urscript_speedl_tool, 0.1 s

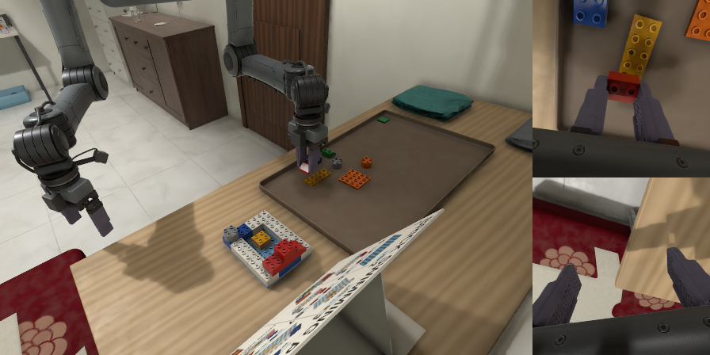R -442 482 495, -1 100 0, 91 1 -41, 94. L 76 495 690, 0 100 0, 68 0 -73, 30. Base. Camera 560, -5 61 79, 100 7 0

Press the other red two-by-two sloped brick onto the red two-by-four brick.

speedl(in_tool([0.000, 0.000, 0.000, 0.00, 0.00, 0.00]), a=5) # right
rq_move(0) # right
speedl(in_tool([-0.121, 0.259, -0.062, 0.02, -0.01, 0.03]), a=5) # left
rq_move(194) # left
set_base([0.000, 0.000, 0.00])
